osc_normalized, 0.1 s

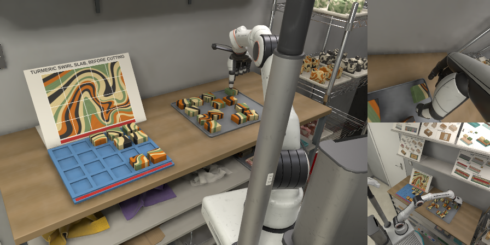R 819 -224 77, -2 0 -100, 83 -55 -2, 52, tips 21 16 177, 21 117 178, 9 62 105, -14 57 94, -30 55 84. Base. Camera -507 507 724, 80 -29 -52, -32 -95 4

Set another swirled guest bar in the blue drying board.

[0.005, -0.012, -0.020, 0.000, 0.000, 0.000, 0.23, 0.000, 0.000, 0.000, 0.000, 0.000, 0.000, 0.000, 0.000, 0.000, 0.000, 0.000, 0.000, 0.000, 0.000, 0.000, 0.000, 0.000, 0.000]
